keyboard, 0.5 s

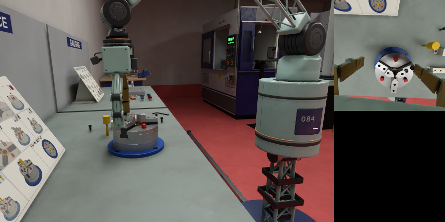R -153 198 745, 1 100 1, -7 -1 100, 176. Camera 307, 0 22 98, 100 1 0

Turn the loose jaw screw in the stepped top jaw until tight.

> a4 r38 w11 e1 x40
